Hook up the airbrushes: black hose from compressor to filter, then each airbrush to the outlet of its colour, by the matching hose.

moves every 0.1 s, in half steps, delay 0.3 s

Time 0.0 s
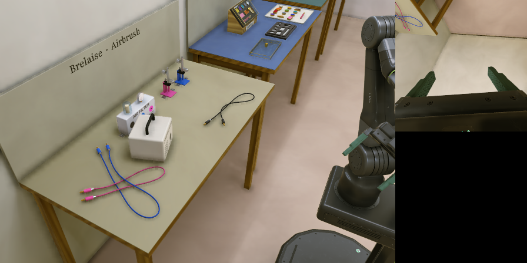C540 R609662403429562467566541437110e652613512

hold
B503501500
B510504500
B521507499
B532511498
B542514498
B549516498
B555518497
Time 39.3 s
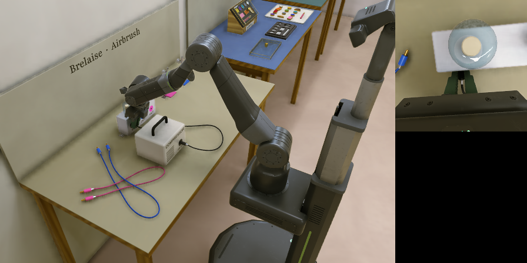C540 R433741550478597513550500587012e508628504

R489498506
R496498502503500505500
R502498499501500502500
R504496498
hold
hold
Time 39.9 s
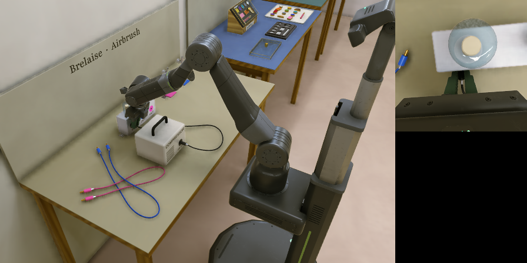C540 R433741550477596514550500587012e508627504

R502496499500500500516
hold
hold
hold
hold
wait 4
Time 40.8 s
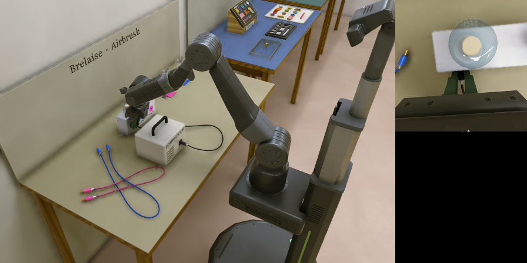C540 R433741550477596514550499587012e508627504

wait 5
R503500501
hold
hold
hold
R506486499
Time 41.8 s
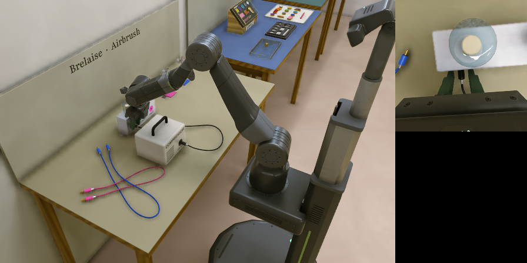C540 R433740550477596514550500587028e509627504

R509472495
R513462482500504504500
R509460466499508507500
R493470449497516511500
R474484439496524514500
R451494440497528515500
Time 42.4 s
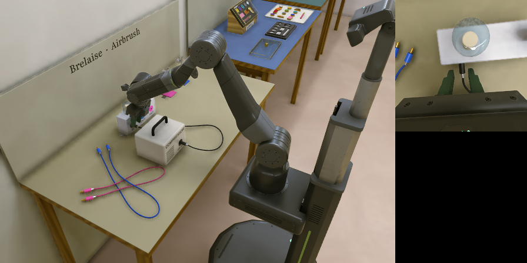C540 R435734547475596514552501585028e514622501

R436496446496532514500
R429500452498534505500
R427504458502534499500
R434512463504532495500
R447518470505530493500
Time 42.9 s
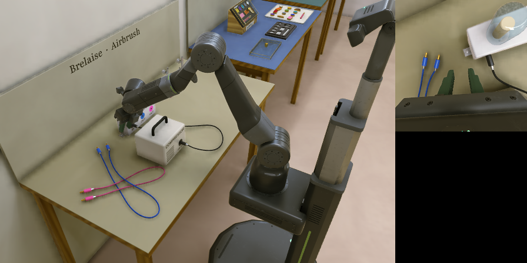C540 R421732532470593519572509568028e509624493

R462526475504524491500
R472532481504518491500
R485534490504510495500
R495530496502504499500
R502514499
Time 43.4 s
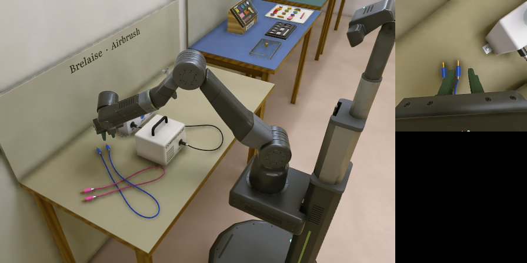C540 R408738524483594529587501549028e495636487

R503504501
hold
hold
R503510501500502500500
R502524499500504500500
R502530499500504500500
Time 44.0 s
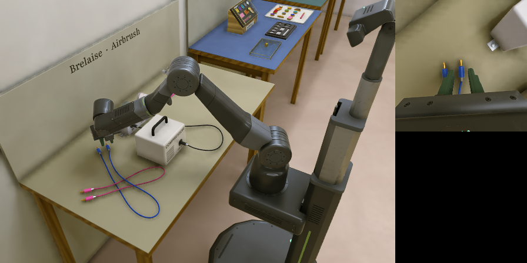C540 R407742523484594531588500547028e492639486

R503524501
R503518501
R503512501
hold
R503500501
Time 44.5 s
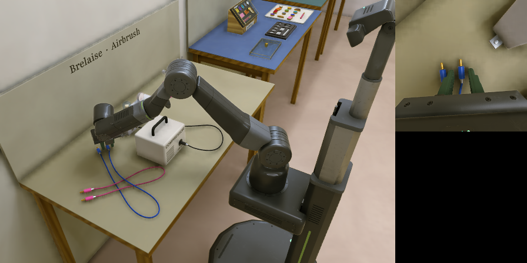C540 R407748523485594531589500545028e489642486

R503498501498502501472
hold
R503498501500500500500
hold
hold
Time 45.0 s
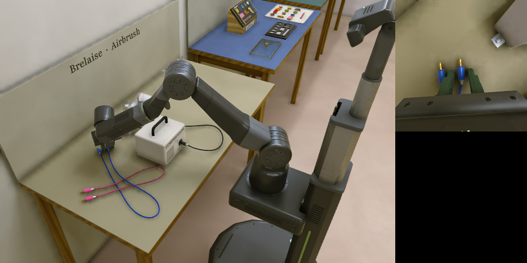C540 R407750523485594530590500544028e489643486

hold
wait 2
R503484501
R505468502
R515452506497502504500
R527446512497502506500
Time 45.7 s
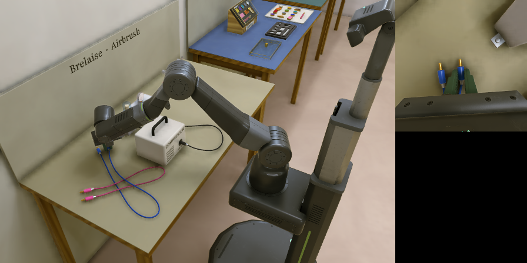C540 R407750523485594531590500544012e489642486

R546440523496504509500
R566444530495506512500
R582456537497508511500
R591470542499508507500
R591486550501504502500
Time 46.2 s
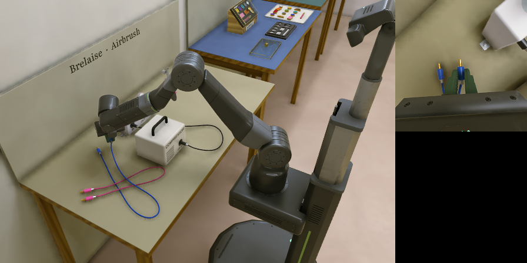C540 R414737527481594529590506542012e502630489

R586496558504496498500
R573500567504484495500
R561500569503472494500
R550502566502466492500
R543506558504464491500
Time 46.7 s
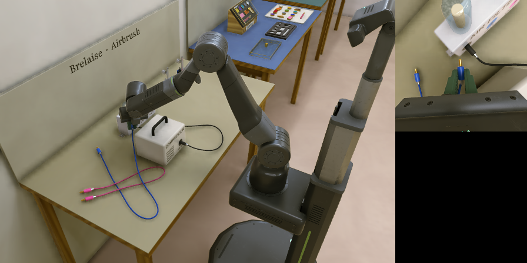C540 R436732540477593529590509542012e516619495

R531506549503464494500
R520506541503464496500
R510508535503464496500
R508512532503466496500
R505516527501470497500
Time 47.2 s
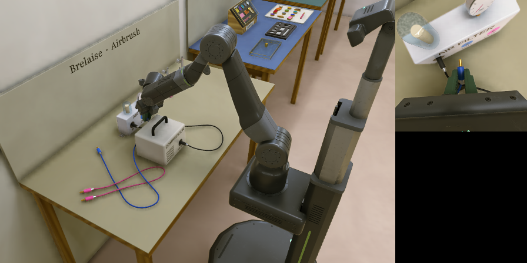C540 R447733556474594524573503568012e520618503

R504518523502476499500
R501522515502482499500
R501524506502488499500
R501516502
hold
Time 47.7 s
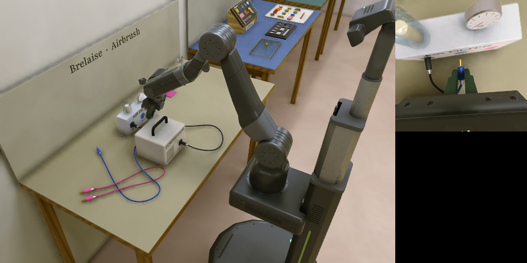C540 R448738563471594518553500585012e518621509

hold
hold
R500498500
R496498502498500501500
R493500504
R492500507
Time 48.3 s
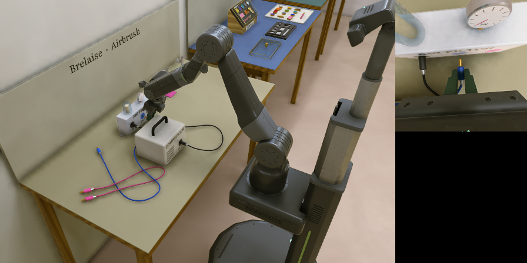C540 R448741564471594517549499587012e517622510

R491498505
R493498504
R493498504
R491498505501498502500
R489498506
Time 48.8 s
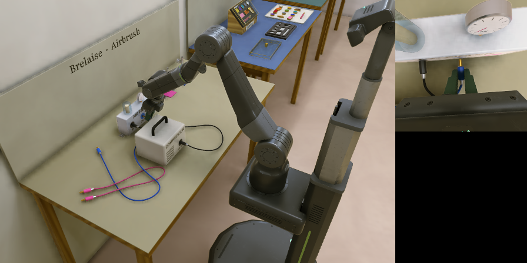C540 R446741565470594516550500587012e516623511

R489498506501500502500
R489498506
R489498506
R488498507
R484498509502500504500
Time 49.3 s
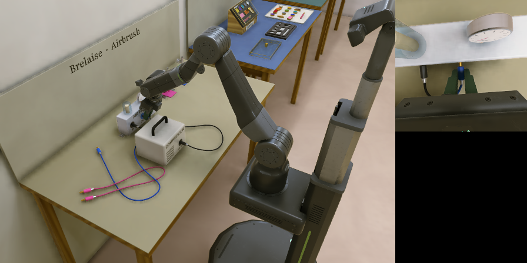C540 R444741566470594516549501587012e515625512

R482498510
R481498511503500505500
R479498511
R479498511
hold
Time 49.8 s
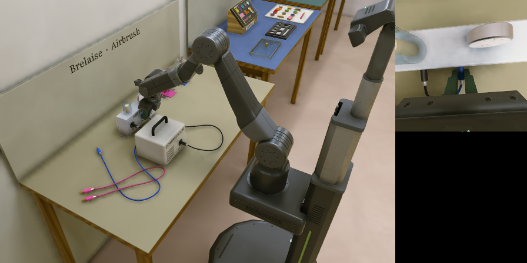C540 R443741567471594516549501587012e513626512

hold
R484498509
R491498505
R498498501
R504498498501500502500
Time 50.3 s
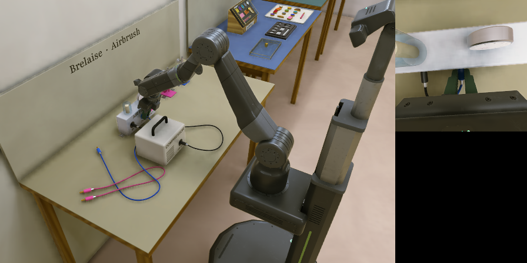C540 R443741567471594516549501587012e513626512

R504498498
R504498498
hold
hold
hold
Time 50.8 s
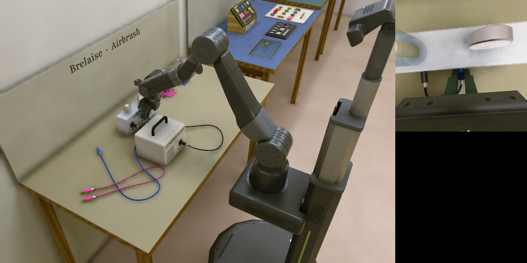C540 R442741567470594516549501587012e514625512

R504498498500500500516
hold
hold
hold
hold
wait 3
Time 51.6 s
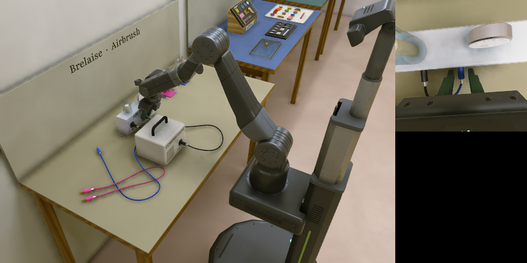C540 R443741567470594516550501587028e514625512

R505484497
R510470493500498500500
R506456478500496500500
R500452459503492501500
R490456435504486503500
R477466417502480504500
R466478405502476504500
R457486400502476504500
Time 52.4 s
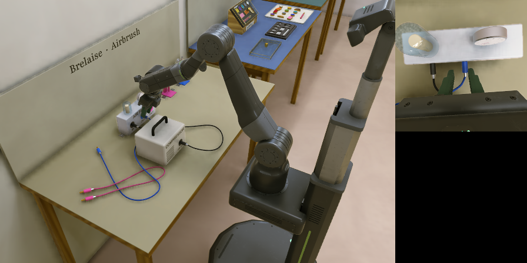C540 R443731561469594516545500589028e520619505

R453492401502476504500
R454498402502476504500
R454498402500476504500
R455496401500476504500
R455496401500476504500
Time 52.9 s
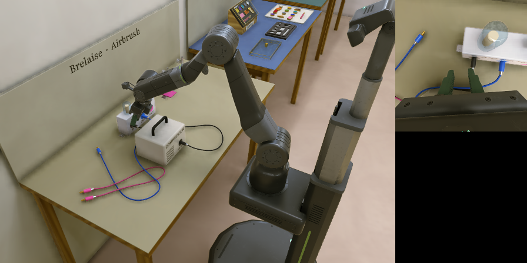C540 R433727535463592511525499597028e520617494

R455498401499476503500
R455500401499476503500
R457500400499476503500
R458500398499476503500
R459500399499476503500
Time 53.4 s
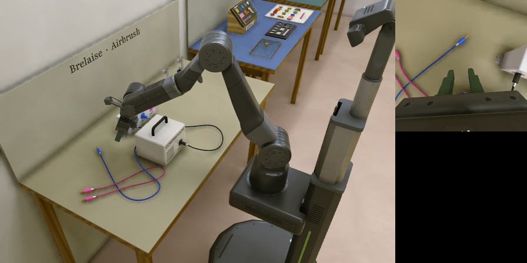C540 R420727509459591503504499600028e515619485

R460504401498476501500
R460510401498474501500
R460522406498474501500
R465532414497478499500
R473540433497482499500
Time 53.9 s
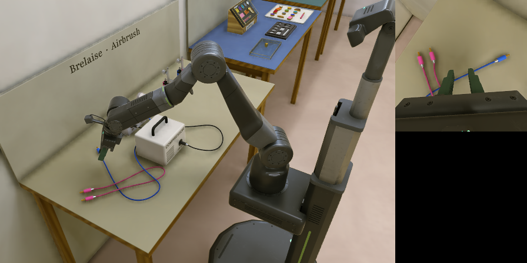C540 R408728482458591493482499598028e508624475

R482544451498486501500
R492540473498492501500
R498532488498496501500
R502516499
R503506501
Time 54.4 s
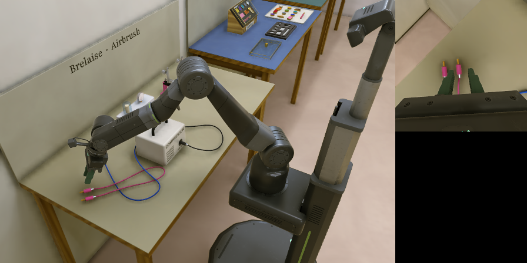C540 R400739463461591485465500594028e499633469

R503498501500500500500
R503498501
R501500502
R502510504
R502520504
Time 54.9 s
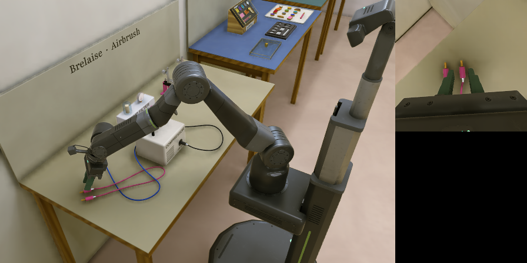C540 R400742462461591484464501593028e498634468

R502526504
R501524502503500501500
R503518501
R503512501500500500500
R503504501
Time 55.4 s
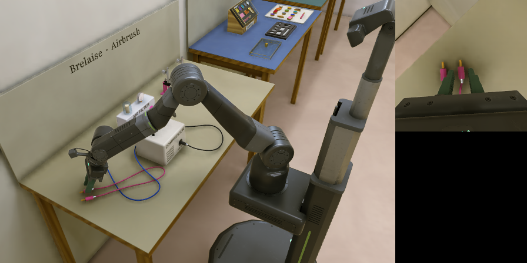C540 R399748463461591485464500593028e495636468

hold
R502498499500500500472
R503498501
hold
hold
hold
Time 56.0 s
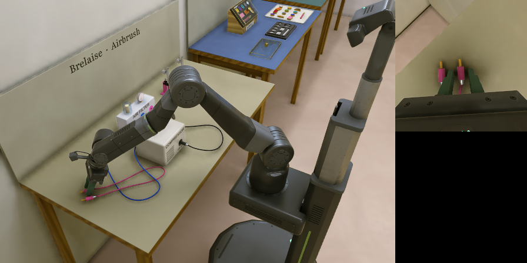C540 R399750463461591485464500593027e495637468

hold
R501482502
R503468505
R506452519501506502500
R510444535501512502500
R515438556501526502500
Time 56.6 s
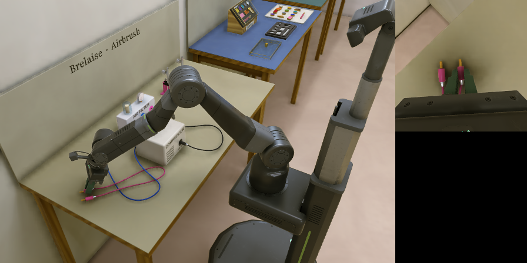C540 R399747463461591485464500593012e496636468

R517442573502538504500
R518452583502548504500
R520466587503556501500
R519480585503558501500
R519492581503558501500
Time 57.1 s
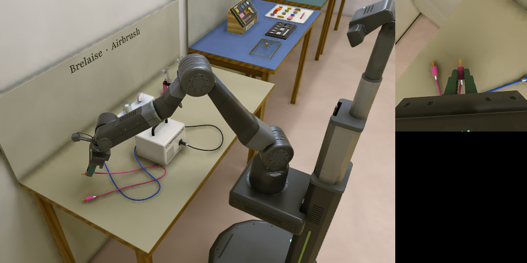C540 R402733477457590495485498599012e505627473

R522500579502558499500
R526504577502560499500
R532504576500560500500
R540502574500558500500
R549498578500558500500
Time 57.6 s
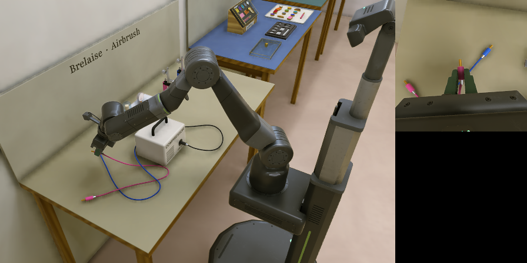C540 R407730499461590519538497593012e505626478

R557498583500558500500
R563496586500550500500
R569496585500540500500
R571496584500524500500
R571496584
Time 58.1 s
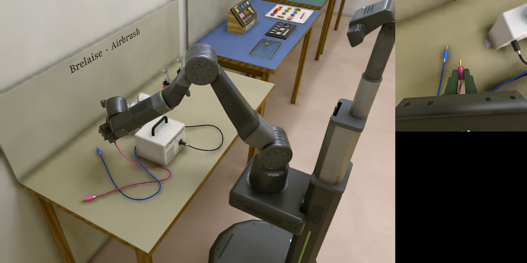C540 R419731520476590536580497560012e507625484

R568494584497498499500
R568496584497494499500
R567496584500490500500
R564496584500486500500
R559498587500478500500
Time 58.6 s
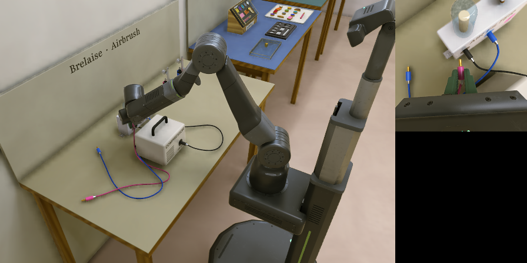C540 R437730542481591537587498550012e516620494

R552504588500470500500
R542512582498460501500
R532518571498452501500
R524524560501454502500
R518530549501462502500
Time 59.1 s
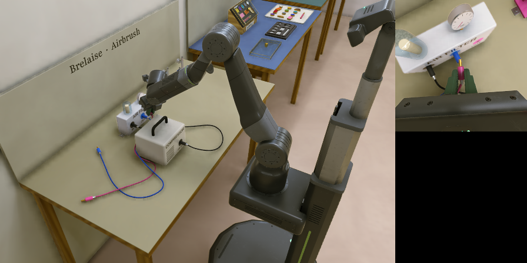C540 R452731565474591532575498566012e523617506

R511532533500476500500
R506528515500488500500
R502516504
hold
hold
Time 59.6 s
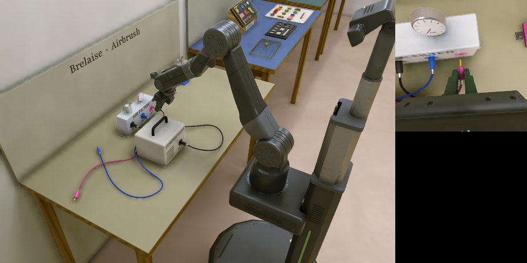C540 R457739579464591521551500586012e522621516

hold
hold
hold
R501498497
hold
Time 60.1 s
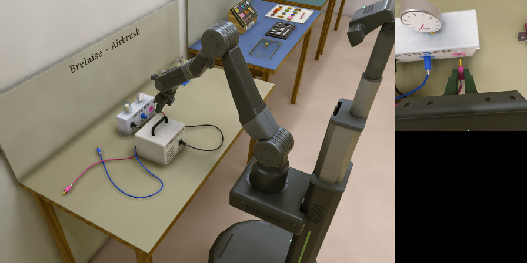C540 R457740579464591521550500587012e522622517

R501498497500498500500
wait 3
R498500501
R495502503499500498500
R491502505
R491500505
R491498505
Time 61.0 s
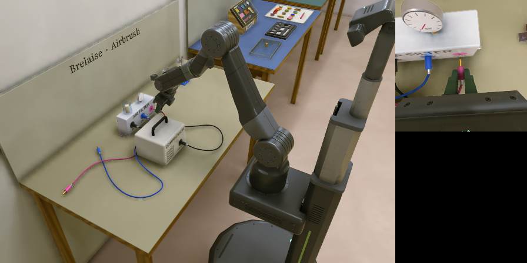C540 R456740579464591521549500587012e521622517

R493498504
R493498504
R491498505
R488498507501500502500
R488498507
